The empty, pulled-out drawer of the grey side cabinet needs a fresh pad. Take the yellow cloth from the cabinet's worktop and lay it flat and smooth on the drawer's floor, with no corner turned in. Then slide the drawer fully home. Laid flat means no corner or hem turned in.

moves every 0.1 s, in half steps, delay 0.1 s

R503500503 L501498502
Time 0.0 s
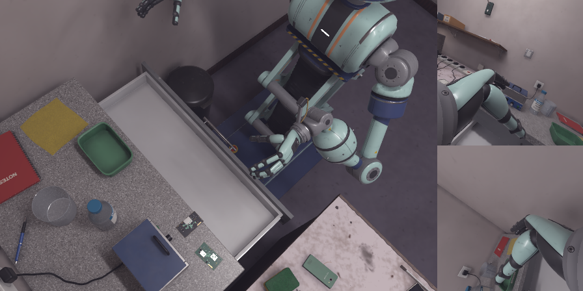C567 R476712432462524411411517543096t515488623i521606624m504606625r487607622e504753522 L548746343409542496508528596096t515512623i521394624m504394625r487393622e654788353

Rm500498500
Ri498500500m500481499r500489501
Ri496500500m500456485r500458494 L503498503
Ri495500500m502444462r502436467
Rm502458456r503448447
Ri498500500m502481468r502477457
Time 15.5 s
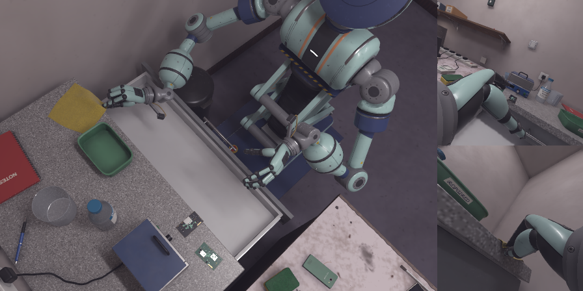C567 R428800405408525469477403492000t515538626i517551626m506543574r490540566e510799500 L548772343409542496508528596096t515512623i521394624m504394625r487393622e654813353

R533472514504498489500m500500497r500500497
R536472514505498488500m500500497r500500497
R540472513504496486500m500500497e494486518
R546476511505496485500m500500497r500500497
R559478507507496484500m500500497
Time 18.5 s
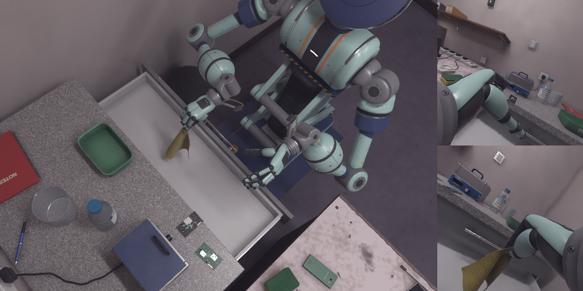C567 R499799385454581464436441450000t512540625i518549625m506545563r490543555e512802489 L548772343409542496508528596096t515512623i521394624m504394625r487393622e654813353

hold
hold
hold
hold
hold
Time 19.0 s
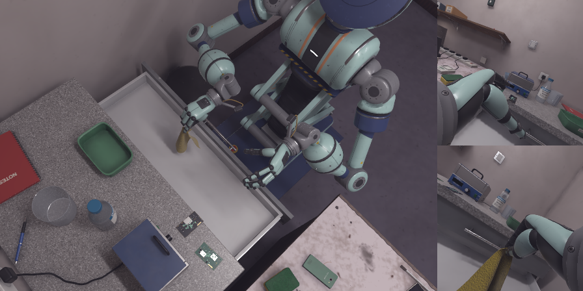C567 R499799385454581464436441450000t512540625i518549625m506545563r490543555e512802489 L548772343409542496508528596096t515512623i521394624m504394625r487393622e654813353

hold
hold
hold
hold
hold
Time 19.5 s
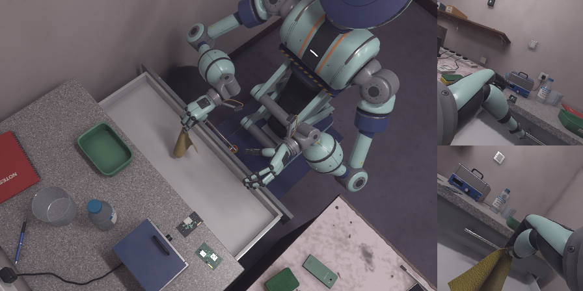C567 R499799385454581464436441450000t512540625i518549625m506545563r490543555e512802489 L548772343409542496508528596096t515512623i521394624m504394625r487393622e654813353

hold
hold
hold
hold
hold
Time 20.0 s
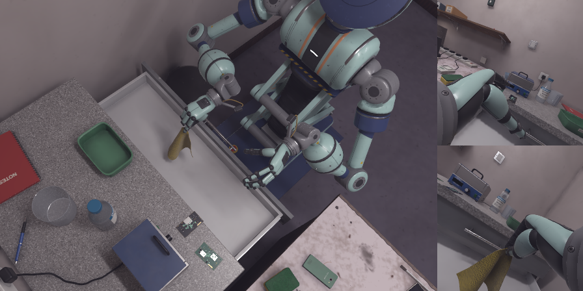C567 R499799385454581464436441450000t512540625i518549625m506545563r490543555e512802489 L548772343409542496508528596096t515512623i521394624m504394625r487393622e654813353

hold
hold
hold
hold
hold
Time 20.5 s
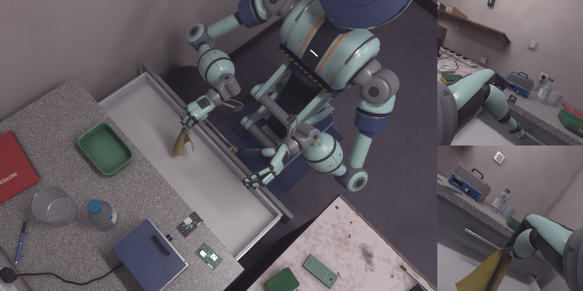C567 R499799385454581464436441450000t512540625i518549625m506545563r490543555e512802489 L548772343409542496508528596096t515512623i521394624m504394625r487393622e654813353

hold
hold
hold
hold
hold
